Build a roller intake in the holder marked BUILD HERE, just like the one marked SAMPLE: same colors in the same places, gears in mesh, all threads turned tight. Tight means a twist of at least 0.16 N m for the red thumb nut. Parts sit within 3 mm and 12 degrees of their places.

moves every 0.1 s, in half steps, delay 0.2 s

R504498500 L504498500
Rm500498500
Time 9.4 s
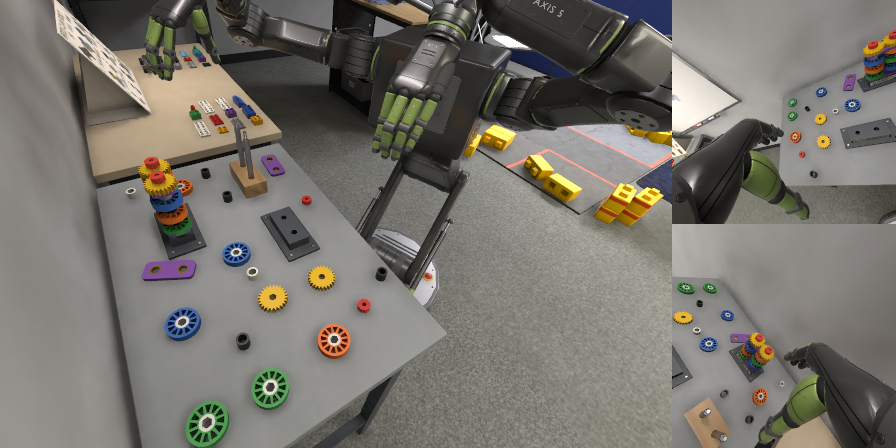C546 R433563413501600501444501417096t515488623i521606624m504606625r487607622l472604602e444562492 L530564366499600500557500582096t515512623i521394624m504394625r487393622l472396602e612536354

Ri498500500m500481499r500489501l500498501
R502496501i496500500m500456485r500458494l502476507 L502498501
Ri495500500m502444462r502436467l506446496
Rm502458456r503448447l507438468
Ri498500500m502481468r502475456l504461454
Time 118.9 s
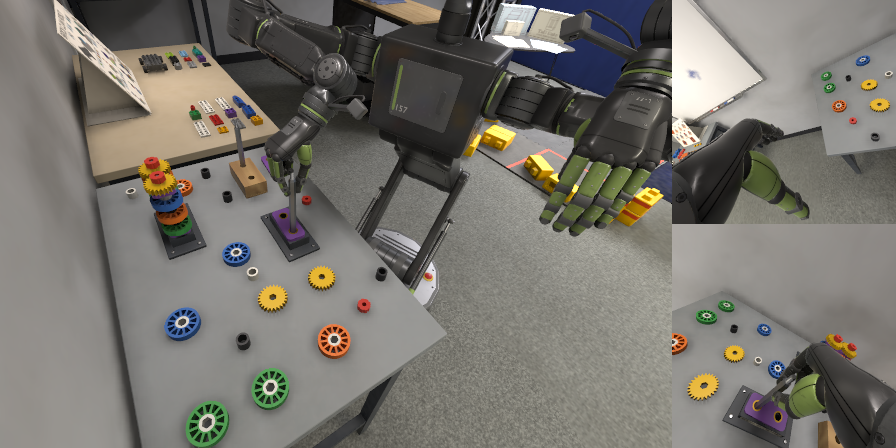C546 R485603371503599483416493446001t516533624i517555626m506544565r490541558l479538554e455550452 L581564331499600500557501582096t515512623i521394624m504394625r487393622l472396602e659558361

hold
hold
R499498502498502499500
hold
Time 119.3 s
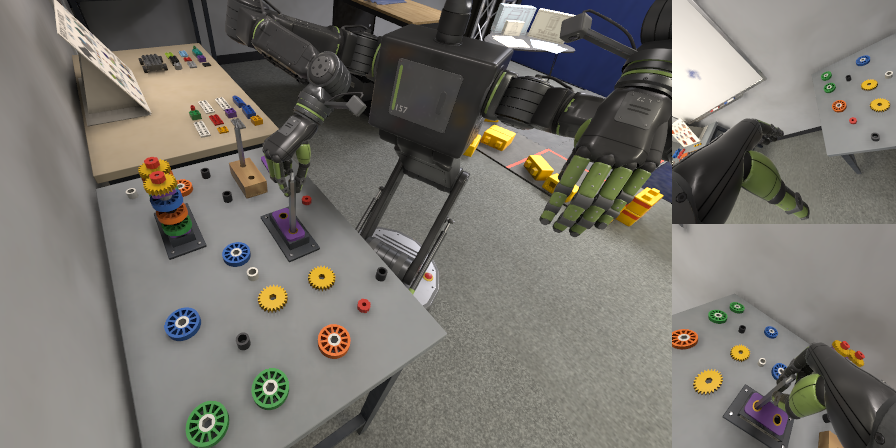C546 R485603371504599484421494439001t516533624i517555626m506544565r490541558l479538554e454550454 L581564330499600500557501582096t515512623i521394624m504394625r487393622l472396602e659558361

R499500502
R501504503
R501508503500506500500
R501508503500514500500
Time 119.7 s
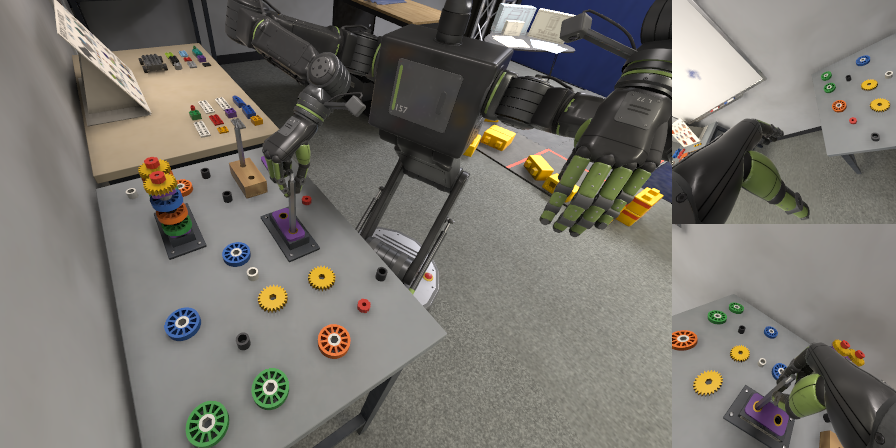C546 R485603371505598483420494440001t516533624i517555626m506544565r490541558l479538554e453551454 L581564331499600500557501582096t515512623i521394624m504394625r487393622l472396602e659558361

R501510506500520500500
R499498502500496500500
hold
hold
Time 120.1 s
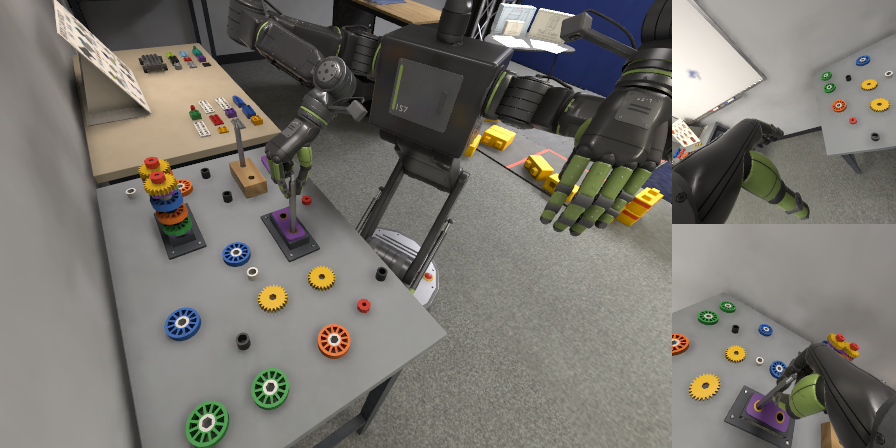C546 R485604371503598482416493447001t515533624i517555626m506544565r490541558l479538554e455551452 L582564331499600500557501582096t515512623i521394624m504394625r487393622l472396602e659558361

hold
hold
hold
R498496503
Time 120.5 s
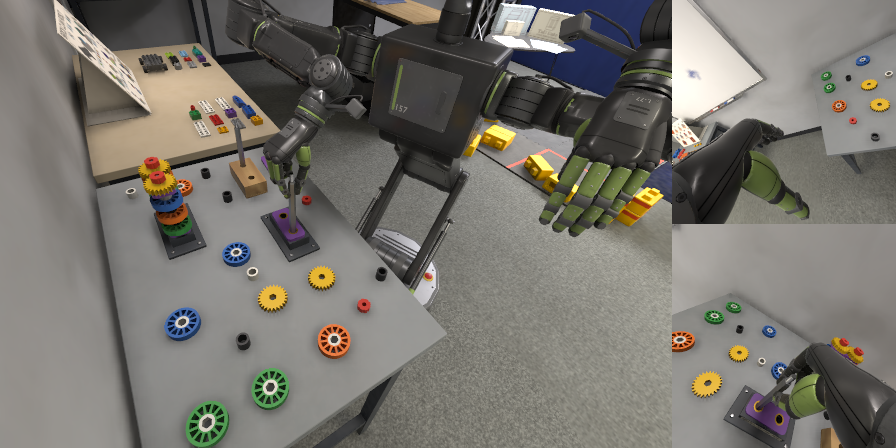C546 R485604370504598483419493442001t515533624i517555626m506544565r490541558l479538554e454551453 L581564331499600500557501582096t515512623i521394624m504394625r487393622l472396602e659558361

R498494503
R501492503500496500500
R505492503500492500500
hold
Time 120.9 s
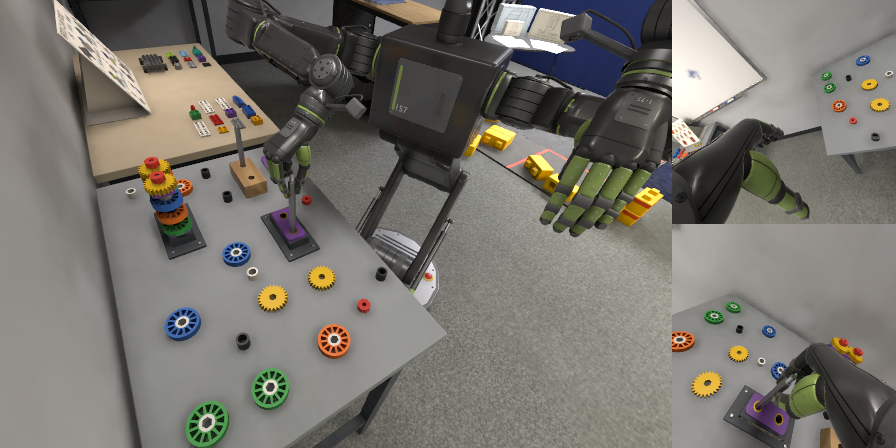C546 R485603371504598483419493442001t515533624i517555626m506544565r490541558l479538554e454551453 L581564330499600500557501582096t515512623i521394624m504394625r487393622l472396602e659558361

hold
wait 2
R499500502
hold
R499504502
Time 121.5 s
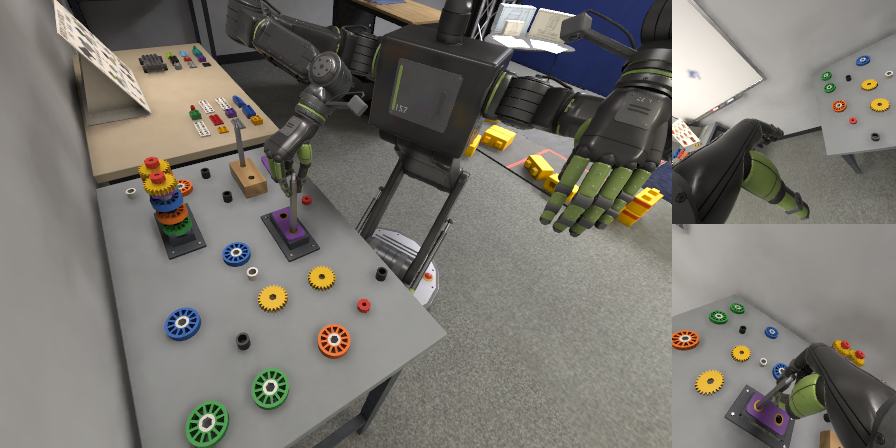C546 R486603371505598483421493440001t515533624i517555626m506544565r490541558l479538554e454551454 L581564331499600500557501582096t515512623i521394624m504394625r487393622l472396602e659558361

R499508502500502500500
R500508504500510500500
R499508506500518500500
R499498502500496500500
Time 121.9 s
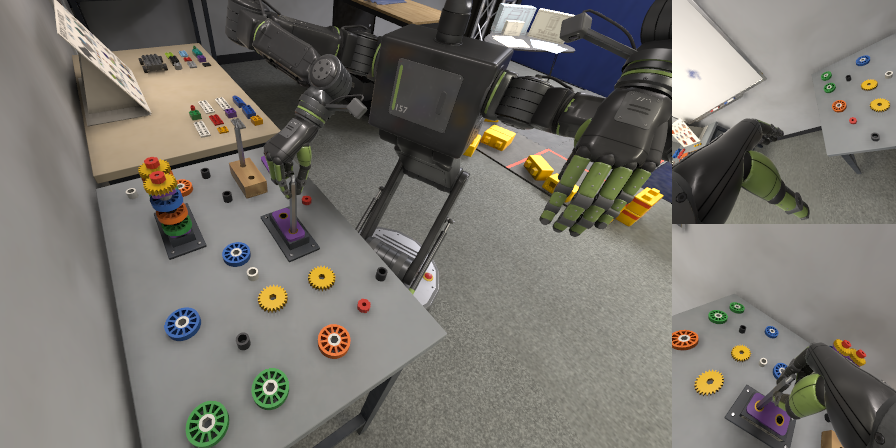C546 R485604370504598483420493441001t515533624i517555626m506544565r490541558l479538554e454551453 L581564331499600500557501582096t515512623i521394624m504394625r487393622l472396602e659558361

hold
R497498501500494500500
hold
R501498503
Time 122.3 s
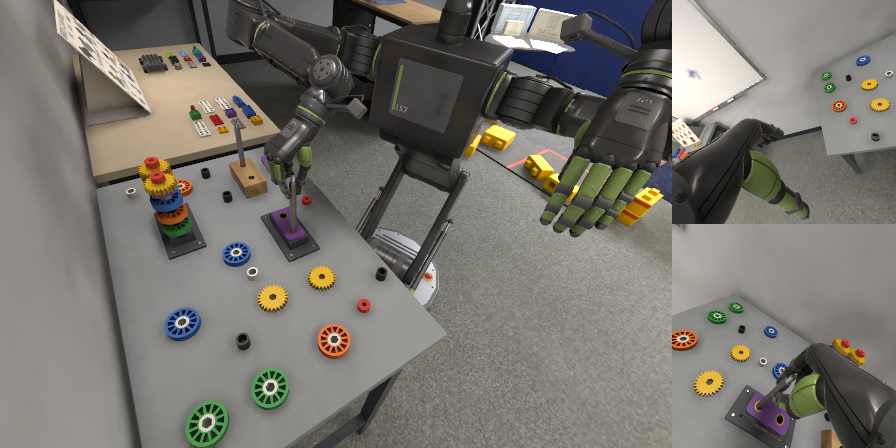C546 R485604370504598483420493440001t514533624i517555626m506544565r490541558l479538554e454551453 L581564330499600500557501582096t515512623i521394624m504394625r487393622l472396602e659558361

hold
hold
R498496503
R500492504
R500492507
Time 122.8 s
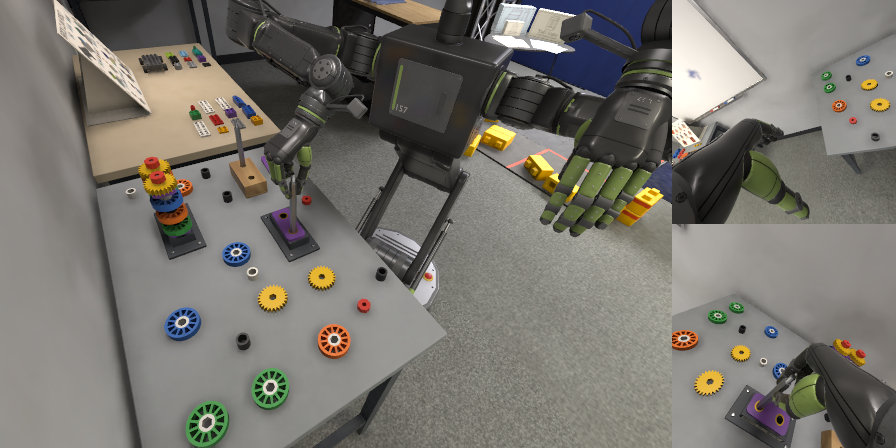C546 R486604370504598483420493440001t514533624i517555626m506544565r490541558l479538554e454551453 L581564331499600500557501582096t515512623i521394624m504394625r487393622l472396602e659558361

R502494508500498500500
hold
hold
hold
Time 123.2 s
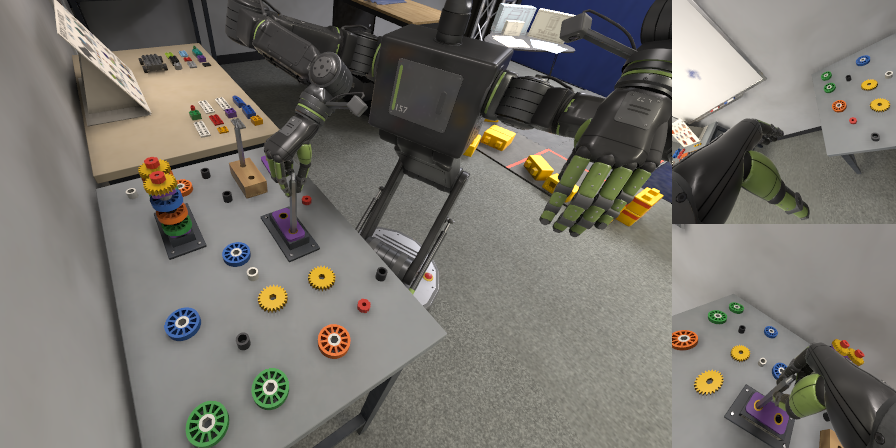C546 R486603371505598483420493440001t514533624i517555626m506544565r490541558l479538554e454551454 L581564331499600500557501582096t515512623i521394624m504394625r487393622l472396602e659558361

hold
R501500503
R501502503
R500506504
R498508503500504500500
R498508503500514500500
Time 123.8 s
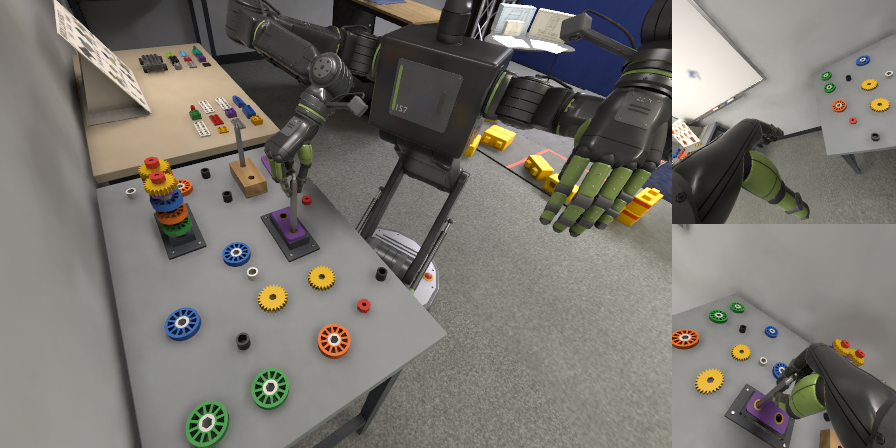C546 R486603371505598483421493440001t514533624i517555626m506544565r490541558l479538554e454551454 L581564331499600500557501582096t515512623i521394624m504394625r487393622l472396602e659558361

R499498502500500500500
hold
hold
hold
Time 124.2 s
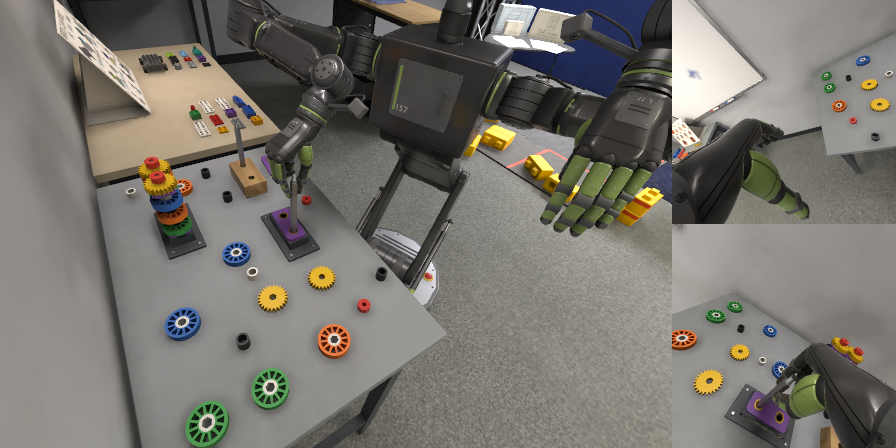C546 R486604371504598483420493441001t514533624i517555626m506544565r490541558l479538554e454551453 L582564330499600500557501582096t515512623i521394624m504394625r487393622l472396602e659558361

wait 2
R501498503
R501496503
R498494503
R498492503
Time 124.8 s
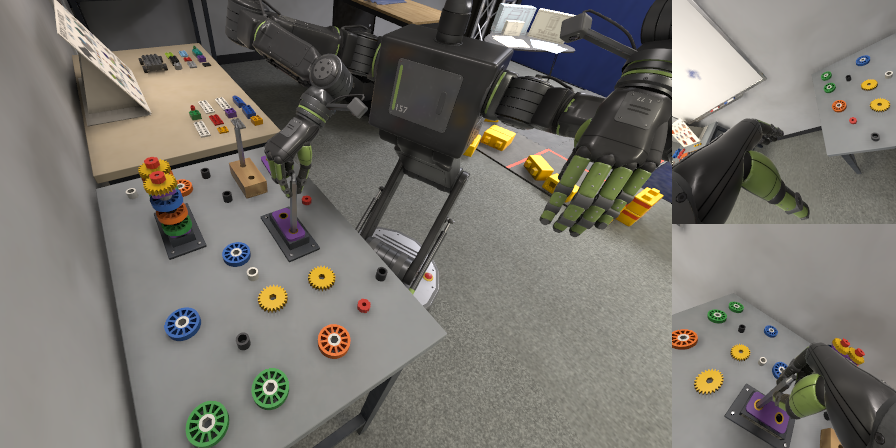C546 R486604371504598483420493441001t514533624i517555626m506544565r490541558l479538554e454551454 L581564331499600500557501582096t515512623i521394624m504394625r487393622l472396602e659558361

R497494505500498500500
R498496503
hold
hold
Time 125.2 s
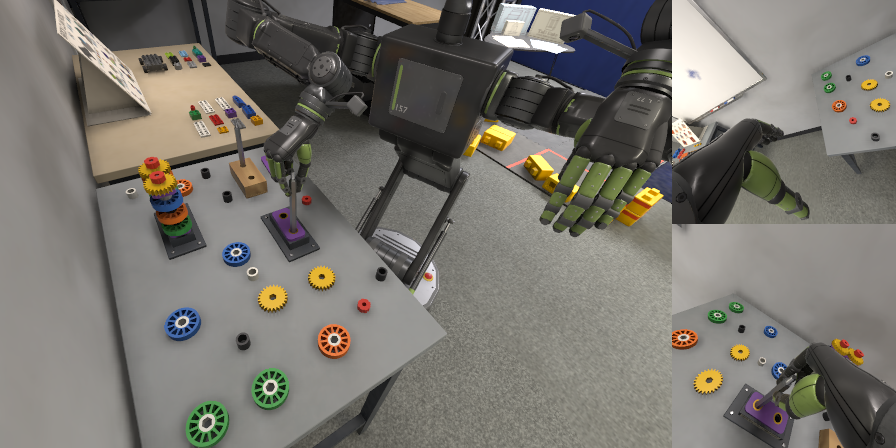C546 R485603371504599483420493440001t514533624i517555626m506544565r490541558l479538554e453551454 L581564331499600500557501582096t515512623i521394624m504394625r487393622l472396602e659558361

hold
R498498503
R498500503
R499504502
R499508502498504499500
R499508502498514499500
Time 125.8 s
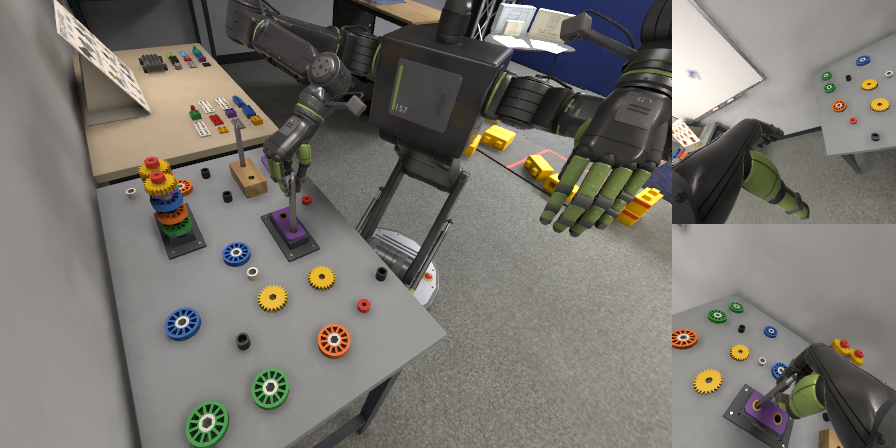C546 R485603371504599483420494440001t514533624i517555626m506544565r490541558l479538554e453551454 L581564331499600500557501582096t515512623i521394624m504394625r487393622l472396602e659558361

R501508503500520500500
R499498502500496500500
hold
hold
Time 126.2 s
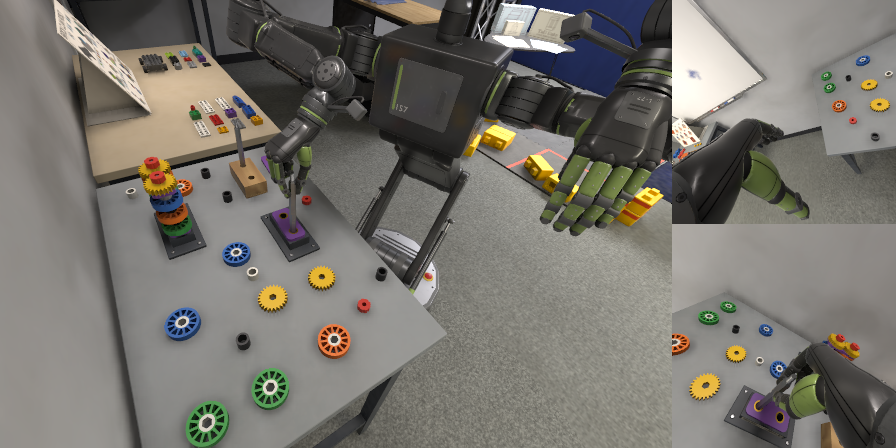C546 R485604371503598482416493446001t514533624i517555626m506544565r490541558l479538554e454551452 L582564331499600500557501582096t515512623i521394624m504394625r487393622l472396602e659558361

hold
hold
hold
R501496503
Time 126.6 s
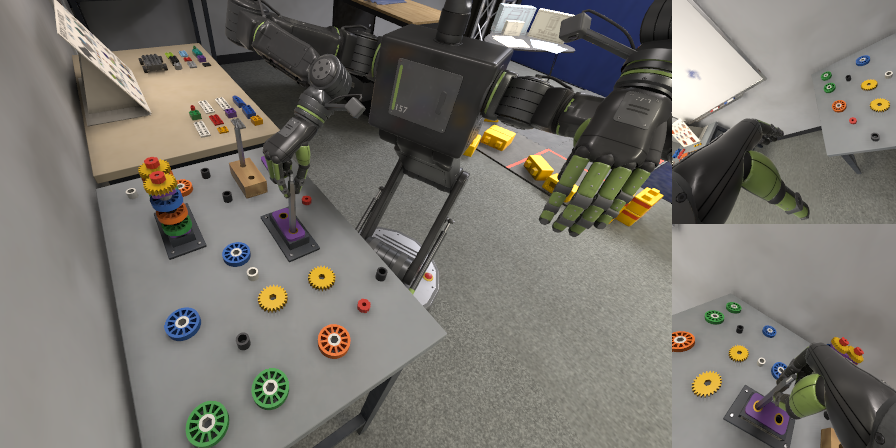C546 R485604371505598482419493442001t514533624i517555626m506544565r490541558l479538554e453551454 L581564331499600500557501582096t515512623i521394624m504394625r487393622l472396602e659558361

R500494504
R500494504500510500500
R499494506500520500500
R501496506500522500500
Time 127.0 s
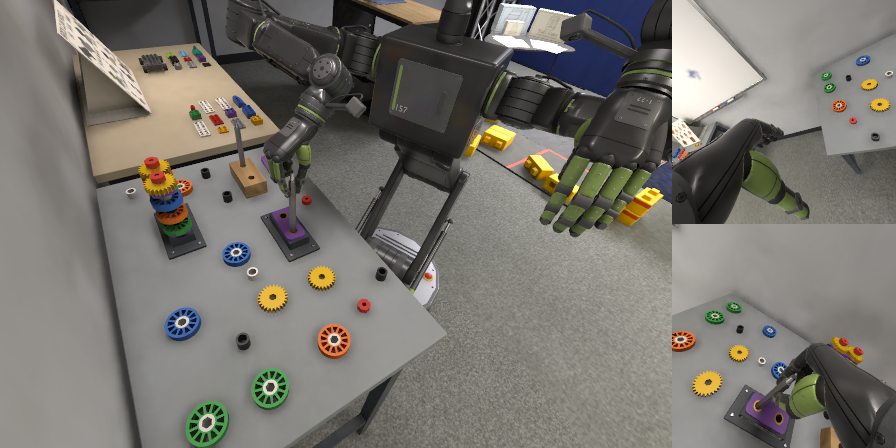C546 R485603371504598483418493443001t514533624i517555626m506544565r490541558l479538554e453551454 L581564330499600500557501582096t515512623i521394624m504394625r487393622l472396602e659558361

R501498506500520500500
R500498504500512500500
hold
hold
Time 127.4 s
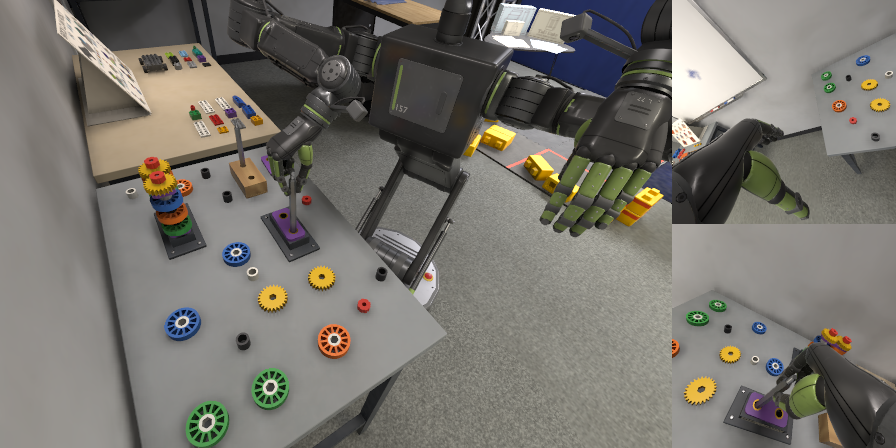C546 R485603372502598482410494456001t514533624i517555626m506544565r490541558l479538554e456550450 L581564330499600500557501582096t515512623i521394624m504394625r487393622l472396602e659558361

hold
hold
R501496506
R502496508
hold
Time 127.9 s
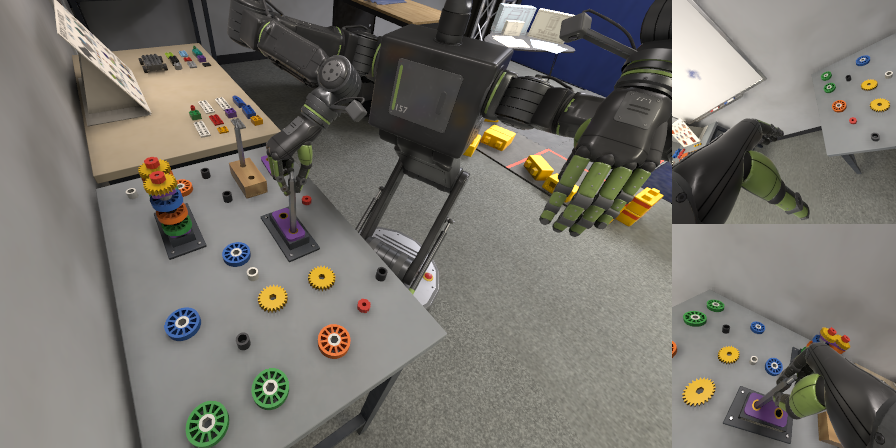C546 R485603372501598482410494456001t514533624i517555626m506544565r490541558l479538554e456550450 L581564331499600500557501582096t515512623i521394624m504394625r487393622l472396602e659558361

hold
hold
hold
hold
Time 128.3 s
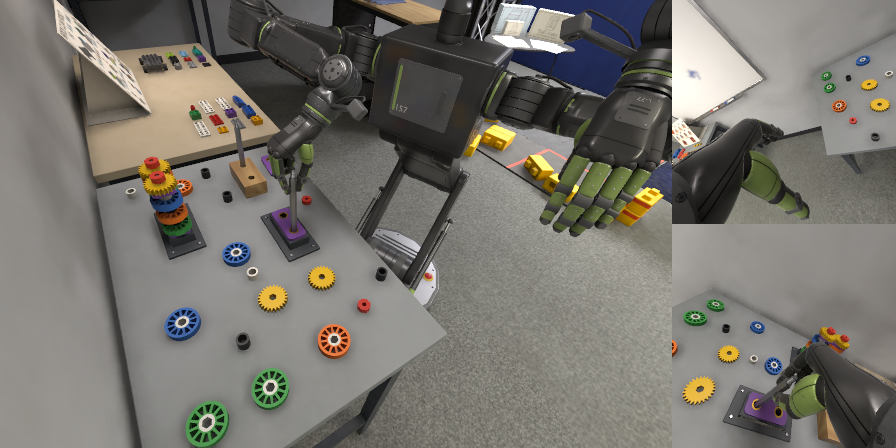C546 R485603373501598482410493456001t514533624i517555626m506544565r490541558l479538554e456550450 L581564331499600500557501582096t515512623i521394624m504394625r487393622l472396602e659558361

R501500503
R500502504
R500502504
R499502502
R499502502
hold
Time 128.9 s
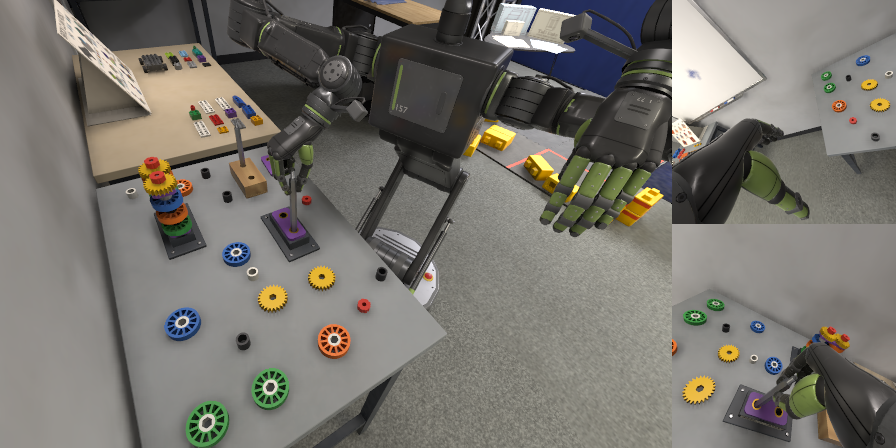C546 R485603373501598482410493456001t514533624i517555626m506544565r490541558l479538554e456550450 L581564331499600500557501582096t515512623i521394624m504394625r487393622l472396602e659558361

R500502504
hold
R501502503
R499502502
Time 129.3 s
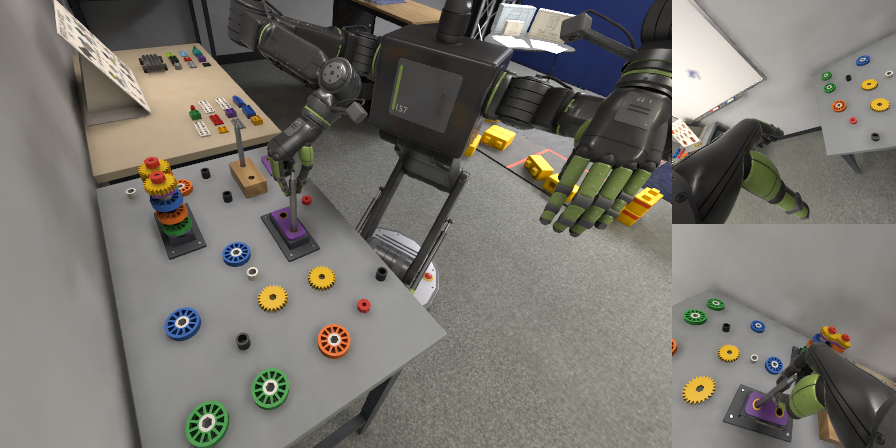C546 R485604373501598482410493456001t514533624i517555626m506544565r490541558l479538554e456551450 L581564331499600500557501582096t515512623i521394624m504394625r487393622l472396602e659558361

R500502500
R500504500
R500506500
R501508498
